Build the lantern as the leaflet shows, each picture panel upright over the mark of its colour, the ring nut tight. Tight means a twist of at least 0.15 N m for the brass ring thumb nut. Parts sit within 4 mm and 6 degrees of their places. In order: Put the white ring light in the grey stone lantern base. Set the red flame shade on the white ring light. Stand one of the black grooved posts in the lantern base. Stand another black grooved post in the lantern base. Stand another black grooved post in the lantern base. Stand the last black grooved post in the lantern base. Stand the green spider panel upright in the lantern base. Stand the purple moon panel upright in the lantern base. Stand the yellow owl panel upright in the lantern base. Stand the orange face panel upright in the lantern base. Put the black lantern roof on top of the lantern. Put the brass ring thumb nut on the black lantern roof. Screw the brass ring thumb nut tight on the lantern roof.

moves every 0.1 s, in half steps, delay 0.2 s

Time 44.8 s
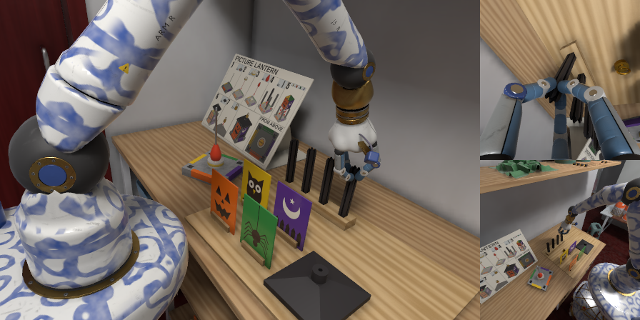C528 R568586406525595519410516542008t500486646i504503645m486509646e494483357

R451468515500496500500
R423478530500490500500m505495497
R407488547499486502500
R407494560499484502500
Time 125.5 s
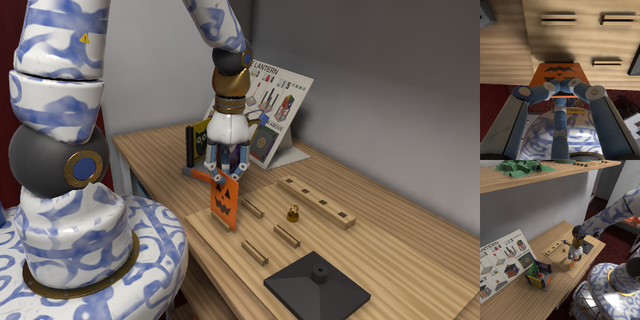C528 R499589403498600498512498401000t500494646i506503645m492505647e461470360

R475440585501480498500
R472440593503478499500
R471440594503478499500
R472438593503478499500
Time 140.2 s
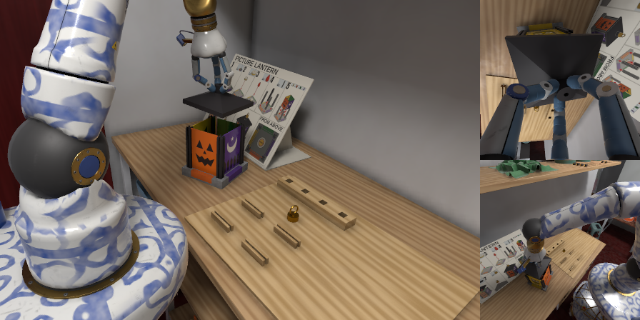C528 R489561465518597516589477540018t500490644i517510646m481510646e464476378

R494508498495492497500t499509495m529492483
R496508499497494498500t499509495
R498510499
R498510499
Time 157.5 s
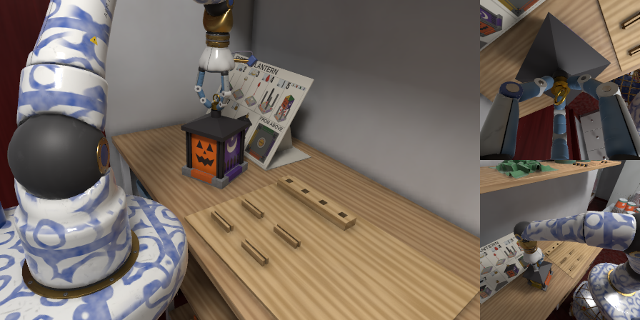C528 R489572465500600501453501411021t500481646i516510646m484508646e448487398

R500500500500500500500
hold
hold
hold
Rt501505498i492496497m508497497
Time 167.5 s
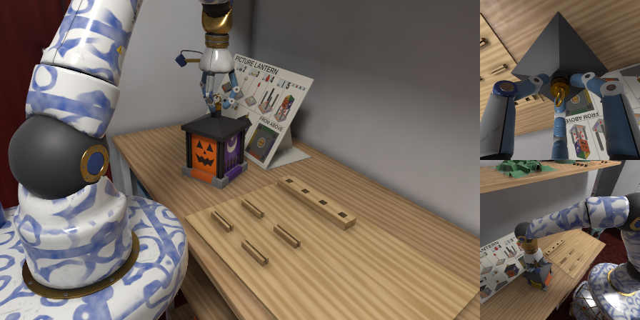C528 R489573465500600502500498600034t500475647i522513646m478513647e466484390

R500500500500390500500
R500500500500390500500
R500500500501388498500
R500500500501388498500
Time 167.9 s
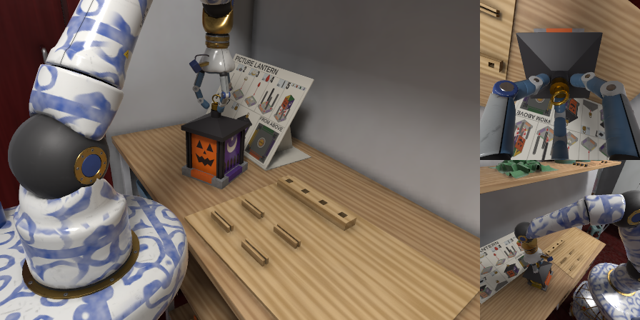C528 R490573465500600501436499577034t500475647i522513646m478513647e470485389

R500500500500388500500
R500498500500388500500e516506499
R502498501500390500500
R500500500501388498500
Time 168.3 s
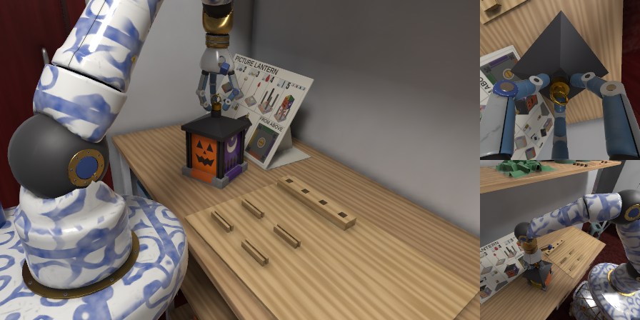C528 R490573465499600501400499507034t500475647i522513646m478513647e474486388

R500500500501392498500t500503500i498499500m503498500
R501500498500410500500t500505500i497498500m504497500
R500498500500436500500t500505500i497498500m504497500
R500500500500466500500t500505500i496498500m505497500
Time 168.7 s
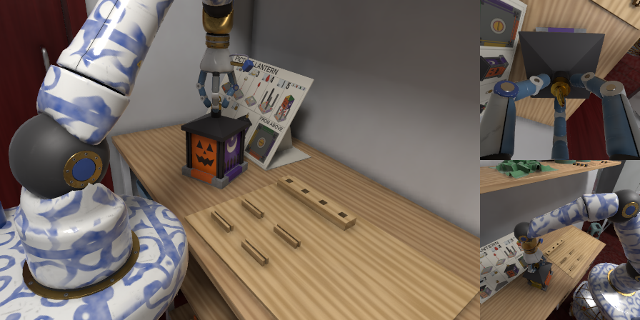C528 R490573465500600501422500437030t500477647i520512646m480511647e478487387

R500500500500494500500t500505500i496498500m505498500
R500500500500524500500t500505500i496498500m501500500
R500500500500548500500t500503499i497498499m504498498
R498502499500576500500t500505497i493496496m508495495
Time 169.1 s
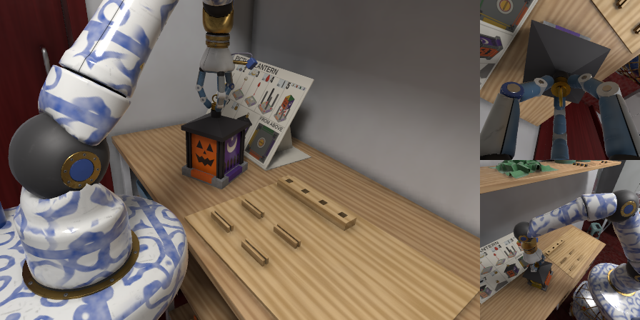C528 R490572465500600501427500431023t500482647i518510647m483510648e479487387

R499502497500600500500t500507496i490495495m511493494
R498500499500610500500t500509495i489495494m511493494
R500500500499612502500t500509496i489496495
R500500500499610502500
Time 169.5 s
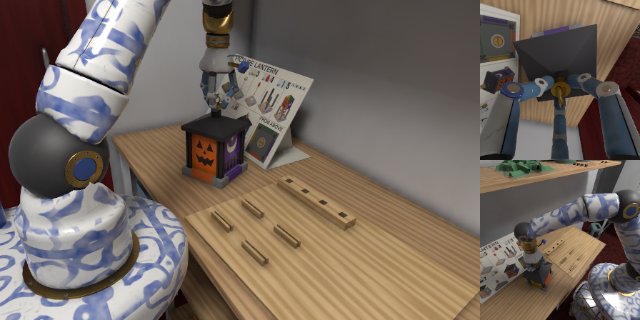C528 R490573465500600501400500499021t500482646i517509646m484508646e475486388

R498498499500610500500m510495495
R498500499500610500500
R498500499500612500500
R497500501500612500500
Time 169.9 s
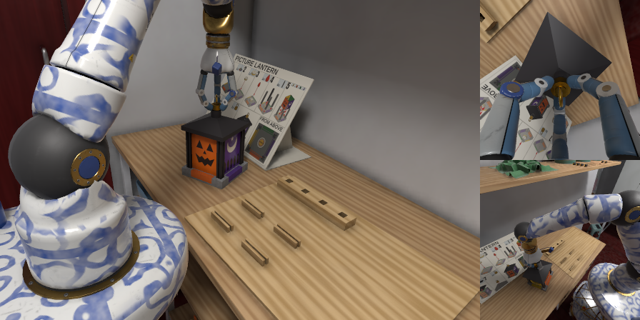C528 R490573465500600501423499563021t500482646i517510646m484508646e471485389

R497500501500610500500
R499500502502612501500
R499500502502610501500
R499500502500610500500
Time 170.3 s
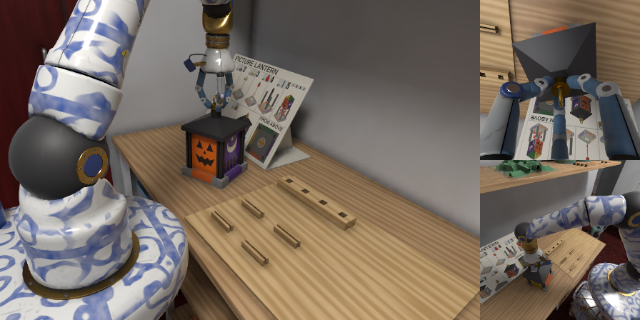C528 R490573465500600502502498600021t500482646i517510646m484508646e467484390

R499500502500610500500
R499500502502610501500
R499500502502612501500
R499500504500612500500
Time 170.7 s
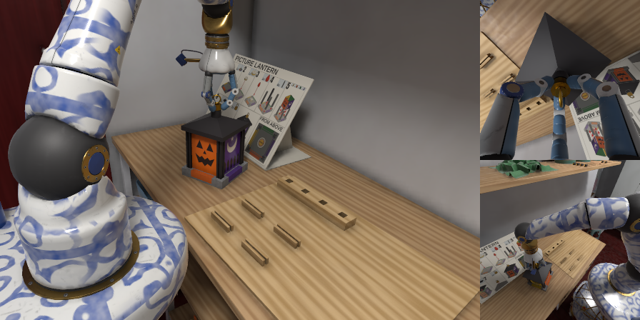C528 R490573465501600501566498575021t500482646i517510646m484508646e463484392

R499500504500612500500e474504513
R501500503500610500500
R501500503500610500500
R502500501500612500500
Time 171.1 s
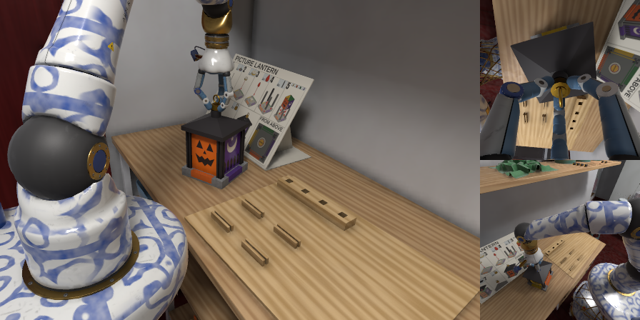C528 R489573465501600501600499505021t500482646i517510646m483508646e458485394

R502500501500612500500i491494495m511495495
R502500501500610500500
R502500501500610500500
R502500501500612500500
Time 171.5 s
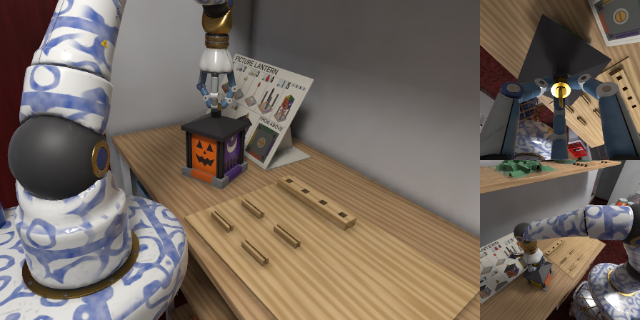C528 R489573465500600500566500425021t500482646i517510646m483509646e454486396

R502500501500610500500
R503500499500610500500
R503500499500608500500
R501500498498590499500
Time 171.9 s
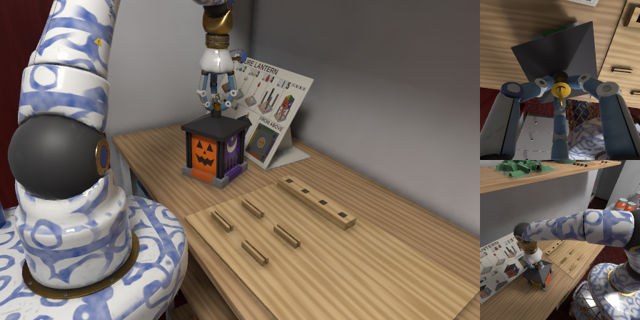C528 R489573465500600501493501400021t500482646i517510646m484509646e450487398

R501500498498566499500
R501500498500536500500
hold
hold
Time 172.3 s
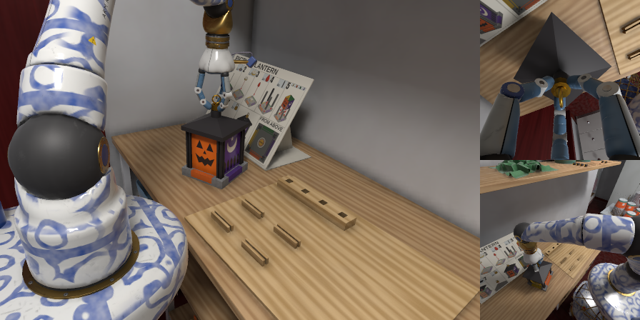C528 R490573465500600501455501411021t500482646i517510646m484509646e447488399

R501500498498500499500t500506497i492496497m508496497
Rt500502499i497499499m503498499
R501500498500480500500t500499500i501500500m499500500
R501500498500454500500t500499500i501501500m499501500
